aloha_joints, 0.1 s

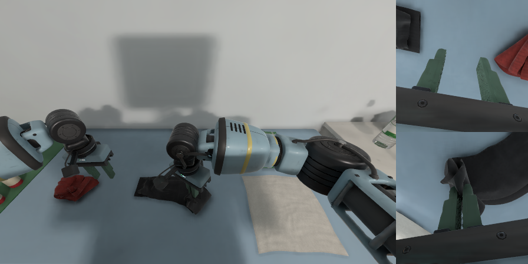R joints 103 8 -87 92 -98 98 -59, 435 14 884, -7 -9 -99, 60 80 -11, 4. L joints 101 60 -79 105 85 -89 45, 488 320 899, 0 -5 -100, 0 100 -5, 42. Torso joints 419. Base. Head 0 40. Camera 192 0 1336, 77 0 -64, 0 -100 0
[1.755, 1.041, -1.373, 1.832, 1.475, -1.545, 0.779, 0.38, 1.805, 0.139, -1.512, 1.614, -1.719, 1.709, -1.029, 0.04, 0.419, 0.000, 0.000, 0.000, 0.001, 0.699]

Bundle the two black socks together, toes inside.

[1.755, 1.041, -1.373, 1.832, 1.476, -1.545, 0.778, 0.38, 1.823, 0.037, -1.529, 1.447, -1.709, 1.726, -1.159, 0.03, 0.419, 0.000, 0.000, 0.000, 0.000, 0.698]
